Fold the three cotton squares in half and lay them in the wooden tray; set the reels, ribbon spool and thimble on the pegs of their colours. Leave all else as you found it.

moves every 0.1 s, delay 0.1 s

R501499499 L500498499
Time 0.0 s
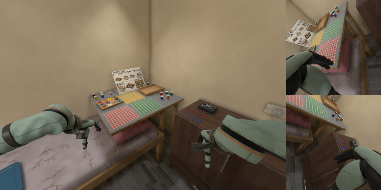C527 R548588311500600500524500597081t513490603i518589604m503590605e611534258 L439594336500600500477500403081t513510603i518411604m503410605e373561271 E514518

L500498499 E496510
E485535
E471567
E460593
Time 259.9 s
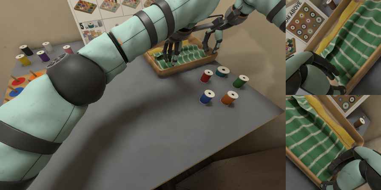C554 R569563356512596473462530588019t513523604i518554605m504555605e590528278 L524562337507597478530477407021t513478605i518445606m503444606e469533281 E500528

Rt500505499i500496499m500498499 L497498500t501487496i499509497m500505498
Rt501516495i499490497m500495498 Lt500499500i500501500m500501500
Rt500501500i500499500m500499500 Lt501494499i500503499m500502500
Rt499495501i500505501m500501501 Lt500505502i500495501m500498501
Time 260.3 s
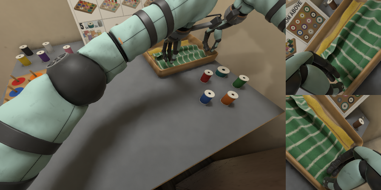C554 R569563357512596473462529588003t514533602i517547603m504552604e589528278 L524562337507597478530477407012t513472603i518449605m503447605e469533281 E500528

Rt499489503i501510502m500505502 Lt500507501i500493501m500496500
R498499499t500492501i500507501m500505501 L498500498500499500500m500495500
R497500500m500504500 L498501499
R497501501t500497500i500502500 L498502500500499500500
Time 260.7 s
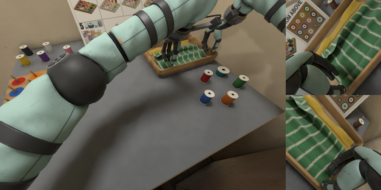C554 R569563357512596473462529588022t513522604i518557605m503557606e589528278 L524563337507597478530477407023t513479604i518443605m503443605e470533281 E500528

R497502501499499499500 L498503500500499500500
R497502501 L498503500500498500500
R497501500 L497502500499498499500
R498500499
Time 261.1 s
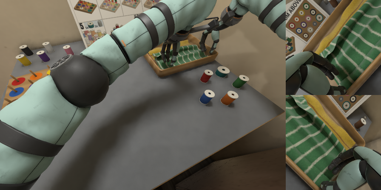C554 R568565358513595472461531587025t513521604i518558605m503558605e586529280 L524565339508597478532476408024t513479604i518442605m503442605e471533280 E500528

R498499499 L498500498
R499499499
hold
hold
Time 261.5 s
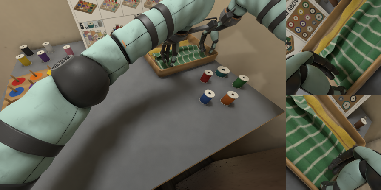C554 R568565359513595472462530587025t513521604i518558605m503558605e585529280 L524565339508597477532476409024t513479604i518442605m503442605e471534280 E500528

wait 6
R499498497
hold
hold
R499499497t500503500i500497500m500497500 Lt500497500i500503500m500502500
R499500497t500505500i500498500m500499500 L498500497t500495500i500504500m500504500
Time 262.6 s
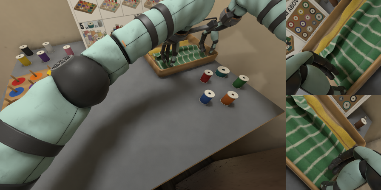C554 R568565359513595472461530587024t513521604i518557605m503558605e586529280 L524565339508597477532476409023t513479604i518443606m503442605e471534280 E500528

R499502497t501517495i499490497m500495498 L498502497t500496500i500504500m500504500
R499503498499500500500t500502500i500498500m500499500 L498503498t501491498i500506498m500502499
R499503498t501512497i500492498m500495499 L498504498t500499500i500501500m500501500
R499503497t499494502i501502501m500499501 L498505497t500494498i500505498m500502499
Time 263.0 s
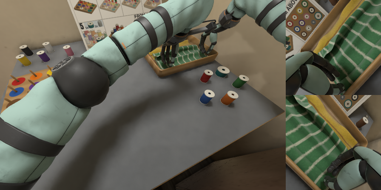C554 R568567358513595471461531587010t513530603i518551604m504554605e586530280 L524567339508597477532476409012t513472604i518449605m503446604e470535280 E500528

R499504497t501506498i500496499m500497499 L498504497t499503501i500498501m500499501
R499504497500501500500t499493502i500504502m500501501 L498503498m500500501
R499503497i500503501 L498504498
R500503497m500501501 L498504497
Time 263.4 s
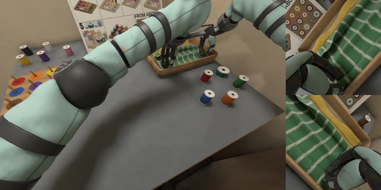C554 R568570358512595471462531587011t513528604i518552605m503553605e587531280 L524570339508597477532476409015t513474604i518447605m503446605e470536281 E500528

R500503498 L498503497
R499502498e495500502 L498503497
hold
R499498497 L499499497
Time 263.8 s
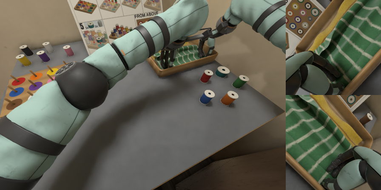C554 R568571358512595471462531587015t512526605i518553605m503553605e587531279 L523571339508597477533476409014t513473604i518447606m503446605e469538281 E500528

Lt500502501
R499499498 Lt500503501
hold
Lt501503500
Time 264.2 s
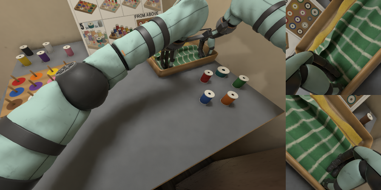C554 R568572358512595471462531587015t512526605i518553605m503553605e588531279 L524571339508597477532476409014t512474605i518447606m503446605e469538281 E500528

hold
R499494498501500500500 L498495498t501503500
R498487500502500500500 L498488499502500501500
R497482501502500501500 L497482500
R497480501503500501500 L497481501502500500500t500499500
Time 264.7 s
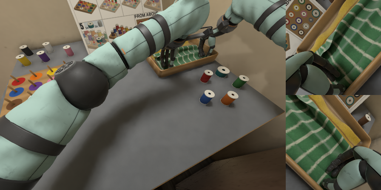C554 R568568359512595473462530588015t512526605i518553605m503553605e586530279 L523568339507597479533478408017t513476605i518447606m503446605e470535280 E500528

R498485500 L497486500502500500500
R499492499 L498493499
hold
hold
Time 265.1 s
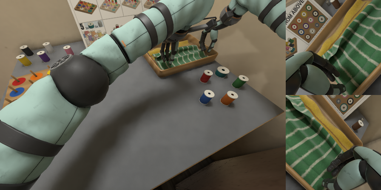C554 R567564360511596475462528588015t512526605i518553605m503553605e586528280 L523564340507598480533479408016t513475605i518447606m503446605e471533280 E500528

hold
R498495500503500501500t500495500i500505500m500505500 L497495500503500501500t499505500i500495500m500495500
R496491502506500503500t500489500i500511500m500511500 L496491503505500502500t499510500i500489500m500489500
R494489505509500504500t501486500i500513500m500513500 L495488506508500503500t500513500i500487500m500487500
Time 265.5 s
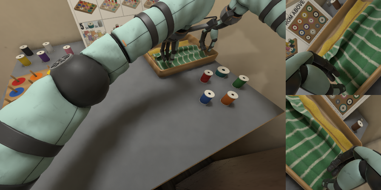C554 R567563361510597478462525589020t512523605i518556605m503556605e587528279 L523563341506598483533482407021t513477605i518444606m503444605e471532280 E500528

R493488509511500505500 L494488509510501503500i500490500
R492489511512500505500t500494500i500505500 L493490512510501503500
R491492512512499505500 L493492512510501504500
R491494513512499505500m500501500 L493494513511501504500t500501500
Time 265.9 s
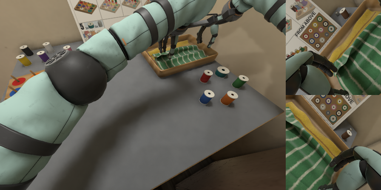C554 R564559366503600494460507591043t513512605i518567605m503567605e590529278 L521559347501600497532497405043t513488605i518433606m503433605e470531280 E500528

R490496514512500505500 L493495514511501503500
R490497513511500505500 L492497513509501503500
R492498511509500504500 L493498511508501502500
R494498509507500503500 L495498507506501501500
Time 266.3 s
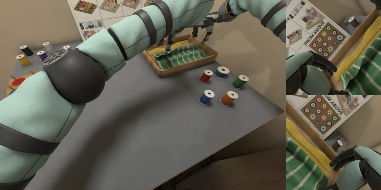C554 R560558373496599510460489591044t512511605i518568605m503568605e590532278 L518558355496599511531512406044t513489605i518432606m503433605e469532281 E500528

R495498506505500502500 L496498504504500501500
R497498502503500501500 L497499502
L498499499501500500500
hold
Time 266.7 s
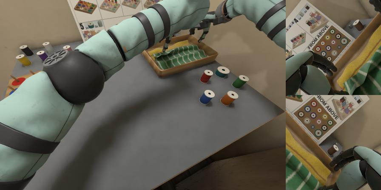C554 R558558376493598516460483590044t512511605i518568605m503568605e590533279 L517558357494598516530517406044t513489605i518432606m503433605e469532281 E500528

hold
R496501498498500499500 L500502499499501500500
R494505499497500498500 L501506500498502499500
R493509499495501498500 L502509502497503499500
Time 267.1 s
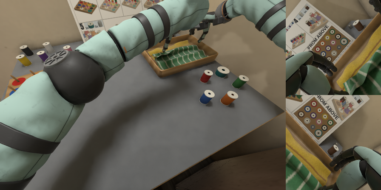C554 R558559376494599514460485590044t512511605i518568605m503568605e588533280 L518559358495599516529517406044t513489605i518432606m503433605e470532281 E500528

R493511499494501497500 L502512503496504499500
R495512499495500497500 L501513501496503499500
R497513499496500498500 L499513499497501499500
R498512498497500499500 L499512497
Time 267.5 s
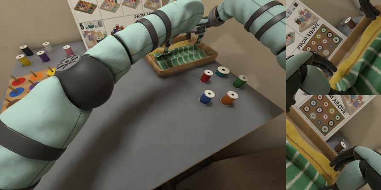C554 R556565377497600506460493591044t512511605i518568605m503568605e582534282 L519565360497599510525510404044t513489605i518432606m503433605e475533278 E500528

R498510498498500499500 L498510497500500499500
R498507498 L497507497
R498505498 L497505497
L498502497499500500500
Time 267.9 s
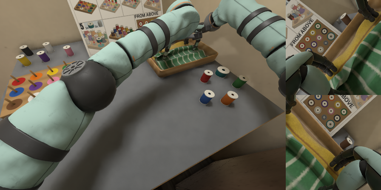C554 R555570377498600503460496592044t512511605i518568605m503568605e581536283 L519569360497600509525510404044t513489605i518432606m503433605e473536279 E500528

hold
hold
R499498497
hold
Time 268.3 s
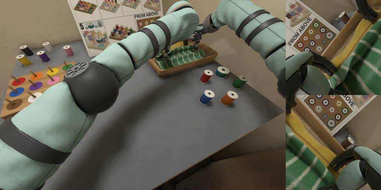C554 R555570377498600504460496592044t512511605i518568605m503568605e581536283 L520570360497600508525509404044t513489605i518432606m503433605e475535278 E500528

hold
hold
L497498496
hold
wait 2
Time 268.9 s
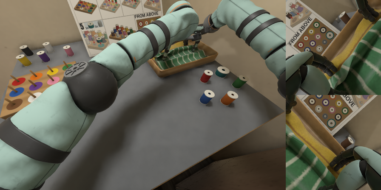C554 R555570377498600504460496592044t512511605i518568605m503568605e581536283 L519570360497600508525509404044t513489605i518432606m503433605e475536278 E500528

R500498496500500499500t500506500i500495500m500495500 L498499495t500495500i500505500m500505500
R500499496499500499500 L498500495501501499500
Ri500495500m500495500 Lt500495500i500505500m500505500
Rt500505500i500495500m500495500 Lt500495500i500506500m500506500
Rt500505500i500495500m500495500 Lt500496500i500506500m500505500
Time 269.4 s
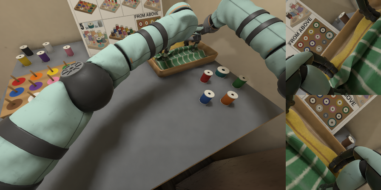C554 R556570376499600503460497592034t513516605i518562605m503562605e581536283 L519571359498600509525509404034t513484605i518438606m503438605e472537280 E500528

Rt500505500i500495500m500495500 Lt500495500i500506500m500506500
Rt500505500i500495500m500495500 Lt500495500i500506500m500506500
Rt500505500i500495500m500495500 Lt500495500i500506500m500506500
Rt500505500i500495500m500494500 Lt500495500i500506500m500506500
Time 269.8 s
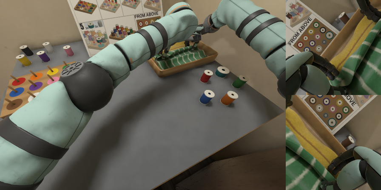C554 R556570376499600503460497592022t513522605i518556605m503556605e581536283 L519571359498600509525509404021t513479605i518445606m503445606e472537280 E500528

R499498497t500506500i500495500m500494500 Lt500495500i500507500m500506500
Rt500506500i500495500m500494500 Lt500494500i500507500m500506500
Rt500506500i500494500m500494500 Lt499494500i500507500m500506500
Rt500506500i500494500m500494500 Lt499494500i500507499m500506500
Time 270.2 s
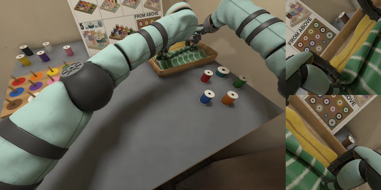C554 R556570376499600503460497592008t513528605i518550606m504549606e581536283 L519570359498600509525509404007t513473605i518453606m503452606e472537280 E500528

Rt500506500i500494500m500494500 Lt500494499i500508498m500506499
Rt500506499i500494499m500494499 Lt500494499m500506499
Rt500507499i500494498m500494499 Lt500493499m500506499
Rt500508499i500494498m500494499 Lt501489496i499507497m501504498
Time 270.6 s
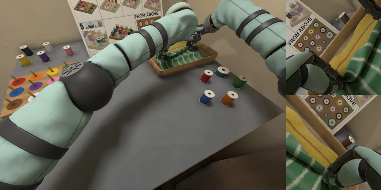C554 R556570376499600503460497592000t513532605i518545606m503543606e581536283 L519570359498600509525509404000t513470605i518457606m503458606e472537280 E500528

Rt500503499 Lt503474489i497517492m501509495
Rt501518493i498489496m501494496 Lt506462478i496526485m502513491
Rt503533484i497480491m501489493 Lt506459475i496528483m502514491
Rt506543473i496474484m502486490
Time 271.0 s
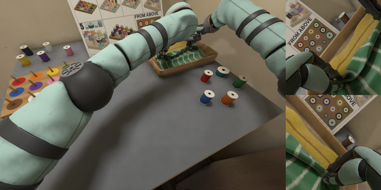C554 R556570376499600503460497592000t513533606i518543606m504541606e581536283 L519570359498600509525509404000t511469605i518459605m502460605e472537280 E500528

Ri497474484
hold
Rm502487492
L497498497
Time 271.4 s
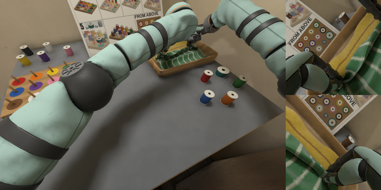C554 R556570376499600503460497592000t513534606i518543606m503539605e581536283 L519570359498600509525509404000t511468605i518459605m503459605e472537280 E500528

R499495497501500500500 L497495497
R500491497502500501500 L498492497
R501486496503500502500 L498487496501500501500
R501483495504500502500 L498484495502500501500
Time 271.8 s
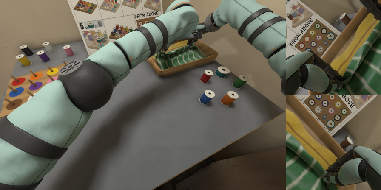C554 R556567376498600505460494592000t513534606i518543606m503539605e583535282 L519567359498600509524510404000t511468605i518459605m503459605e472535279 E500528

R500483494504500502500e507494497 L499483495503499501500
R500483494504500501500 L499483495i496527483
R501483493504500501500 L499484493502500501500
R502485492504500502500 L500485492503500500500
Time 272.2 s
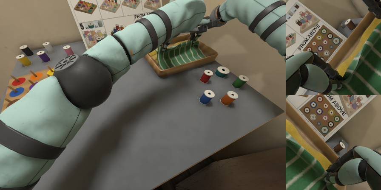C554 R556561375496599511460489591000t513534606i518543606m503539605e587533280 L520562359496599512525513404000t511468605i518459605m503459605e472533279 E500528

R502487492503500502500 L500486492503500500500
R502488492502500502500 L500488492e498494500
R501490493502499501500 L500491493501500500500
R500493494 L499492494
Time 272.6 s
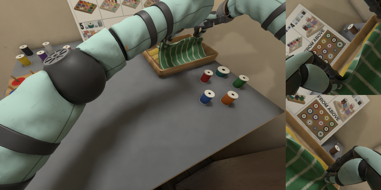C554 R557556372493599515460483590000t513534606i518543606m503539605e594531276 L521556356496599516525517405000t511468605i518459605m503459605e469530280 E500528

R500495496501500500500
hold
hold
hold
hold
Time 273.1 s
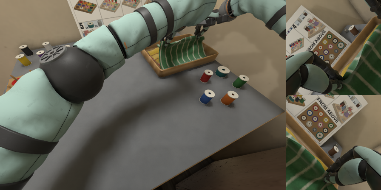C554 R558555371493598516460483590000t513534606i518543606m503539605e595531275 L521555355496599516525517405000t511468605i518459605m503459605e469530280 E500528

hold
L499499498
hold
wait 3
Le502494498
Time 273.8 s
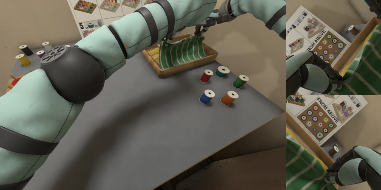C554 R558555371493598516460483590000t513534606i518543606m503539605e595531275 L521555356496599516525517405000t511468605i518459605m503459605e470530280 E500528

Le502489498
Le502489497
R500495497 L498494496501500500500
R501488495502500501500 L499487494502500501500
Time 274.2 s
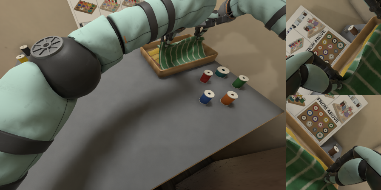C554 R558555371493598516460483590000t513534606i518543606m503539605e595531275 L521555356496598517525518405000t511468605i518459605m503459605e469525280 E500528

R502481491503500501500 L501481490502500501500
R504474488503500501500 L503474486503500501500e500487496
R505470486503500502500 L503471485504500501500e499484495
R505469486503500502500 L503470485504500501500
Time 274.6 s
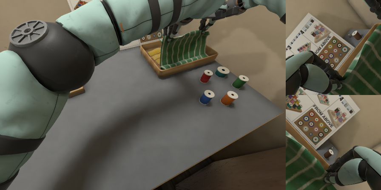C554 R559547368492598520461478589000t513534606i518543606m503539605e598528273 L522547352494598521524522405000t511468605i518459605m503459605e468521279 E500528

R504470486502500501500 L504470485503500501500
R504471486501500501500 L504471485
R504472487 L503473485501500500500
R504476488501500500500 L502476487
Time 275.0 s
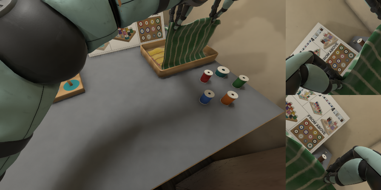C554 R562533362489597523461475589000t513534606i518543606m503539605e602523268 L525533346493597525524526406000t511468605i518459605m503459605e469513276 E500528

R503480490 L502481490
R502485493 L501486492
R500490495 L500490494
L499495497501500500500
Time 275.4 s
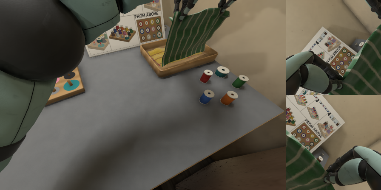C554 R563527359490597524461474589000t513534606i518543606m503539605e603520267 L526527343493597525524526406000t511468605i518459605m503459605e471510274 E500528

L498498498
hold
hold
hold
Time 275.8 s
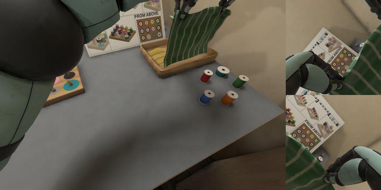C554 R563527359490597524461474589000t513534606i518543606m503539605e603520266 L526526343493596526524527407000t511468605i518459605m503459605e470510274 E500528

hold
R499498499
hold
R499498499
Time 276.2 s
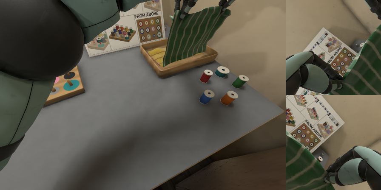C554 R563527359490597524461474589000t513534606i518543606m503539605e603520267 L526526343493596526524527407000t511468605i518459605m503459605e470510274 E500528

hold
hold
hold
hold
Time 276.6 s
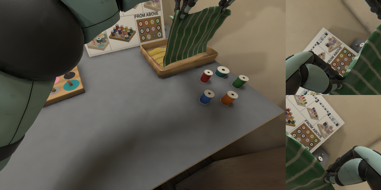C554 R563527359490597524461474589000t513534606i518543606m503539605e603520267 L526526343493596526524527407000t511468605i518459605m503459605e470510274 E500528

hold
hold
Le502498498
Le501494496
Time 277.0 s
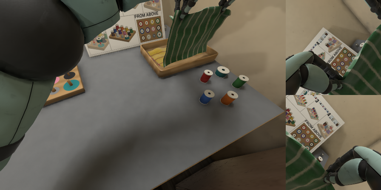C554 R563527359490597524461474589000t513534606i518543606m503539605e603520267 L526527343493596526524527407000t511468605i518459605m503459605e470509274 E500528

R499497498 L499497497
R500493496 L499493495499500500500
R502488494 L500489493
R503487490499500500500e500493497 L502489490498500499500e507494493
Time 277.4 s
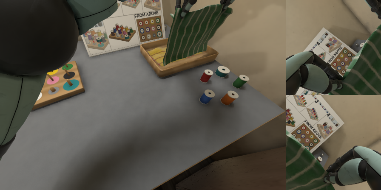C554 R564524358490597523461474589000t513534606i518543606m503539605e603519266 L526524341493597525524526406000t511468605i518459605m503459605e471506272 E500528

R505489486 L504490486498500499500e506494493
R507494481498500499500 L505493481499500499500
R508498479 L507498479498500500500
R507500480498500499500 L507500479498500500500
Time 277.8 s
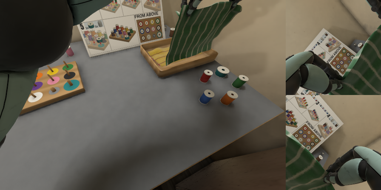C554 R567522351490597522461476589000t513534606i518543606m503539605e608518261 L529522335494597522524523406000t511468605i518459605m503459605e472503270 E500528

R506501482498500499500 L506501481498500499500
R503502489498500499500 L502503489498500499500
R500506497498500499500 L499506497498500499500
R497512503498500499500 L496513503498500500500
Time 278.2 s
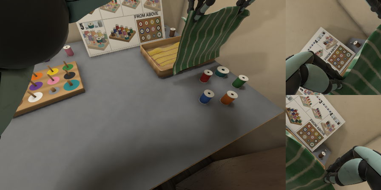C554 R569524347492598519461479590000t513534606i518543606m503539605e611518258 L531524330495598520525520405000t511468605i518459605m503459605e471503270 E500528

R496517506 L495518506498500500500
R496519506498500500500 L496519505498500499500
R497518503498500499500 L497518502498500499500
R499516497499500499500 L498516497
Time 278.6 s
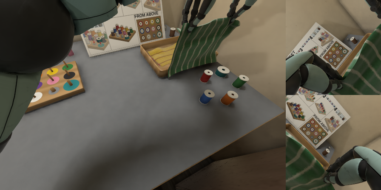C554 R568532349492598516461482590000t513534606i518543606m503539605e610520259 L530532332495598517525518405000t511468605i518459605m503459605e470506272 E500528

R502514492499500499500 L501514491499500500500
R505513487 L504513486498500499500
R505513485499500500500 L505514485
R504513487498500500500 L504514487499500500500
